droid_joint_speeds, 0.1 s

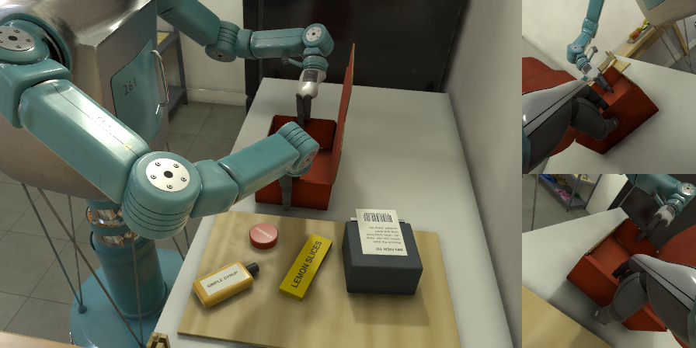R joints 74 27 -88 87 90 -51 -39, 464 -30 18, 0 -4 -100, -2 100 -4, 42, tips 15 8 124, 15 86 125, 6 43 74. L joints 35 35 -20 88 91 -86 -70, 465 197 61, 1 -27 -96, 0 96 -27, 0, tips 16 -40 121, 16 -62 124, 6 -45 63. Torso joints 289. Base. Camera 548 -770 675, -15 76 -63, 98 19 -1

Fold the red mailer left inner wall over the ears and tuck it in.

[0.00, -0.01, 0.00, -0.02, 0.01, 0.00, -0.02, 0.53, 0.000, 0.000, 0.000, 0.000, 0.000, 0.000, 0.000, 0.000, 0.000, -0.05, -0.03, -0.02, -0.09, -0.03, 0.05, -0.12, 1.00, 0.000, 0.000, 0.000, 0.000, 0.000, 0.000, 0.000, 0.000, 0.000, 0.000, 0.000, 0.000, 0.00]
